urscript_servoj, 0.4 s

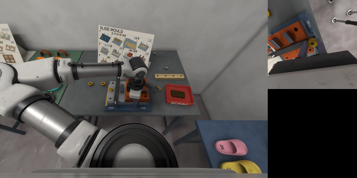R joints -70 106 90 143 -100 -77 -151, 536 -12 110, 0 0 -100, -98 18 0, 31. Torso joints 648. Base. Head 0 54. Camera 243 0 609, 58 0 -81, 0 -100 0
servoj([-1.2160, 1.8567, 1.5744, 2.4937, -1.7394, -1.3419, -2.6434])
rq_move(183)
set_torso([0.648])
set_base([0.000, 0.000, 0.0000])
set_head([0.0009, 0.9487])

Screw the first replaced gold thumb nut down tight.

servoj([-1.2205, 1.8334, 1.5699, 2.4949, -1.7270, -1.3617, -2.4353])
rq_move(255)
set_head([-0.0014, 0.9482])
